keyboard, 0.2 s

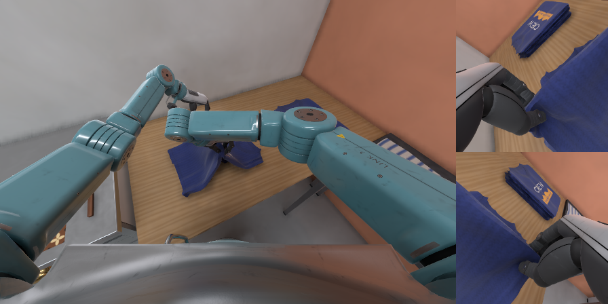R -26 460 329, 1 100 2, 90 -2 44, 1, tips 18 41 122, 22 58 126, 3 56 125. L -116 462 516, 2 100 1, -90 2 -44, 3, tips 18 -39 123, 20 -57 126, 4 -55 125. Base. Head 0 55. Camera 1447, 0 82 57, 100 0 0

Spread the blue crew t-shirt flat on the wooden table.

R> r14 k1 x1 L> r14 x3
